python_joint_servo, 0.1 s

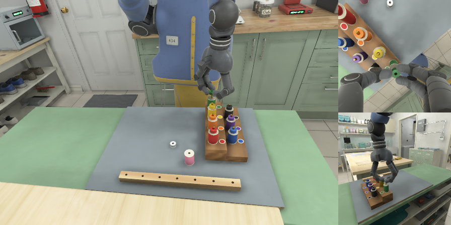R joints 142 -5 -114 117 -43 39 -22, 474 197 124, -6 -8 -99, -56 -82 10, 7, tips 0 -16 158, 15 13 160, -15 13 160. Torso joints 483. Camera 1080 272 509, -73 -30 -61, -32 94 -9
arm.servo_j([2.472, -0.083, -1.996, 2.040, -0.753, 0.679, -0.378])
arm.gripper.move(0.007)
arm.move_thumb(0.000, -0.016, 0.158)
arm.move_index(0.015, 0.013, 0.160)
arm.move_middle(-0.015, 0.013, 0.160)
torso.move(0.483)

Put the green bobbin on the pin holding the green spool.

arm.servo_j([2.468, -0.086, -1.996, 2.041, -0.753, 0.672, -0.375])
arm.gripper.move(0.000)
arm.move_thumb(0.000, -0.011, 0.156)
arm.move_index(0.015, 0.007, 0.157)
arm.move_middle(-0.015, 0.007, 0.157)
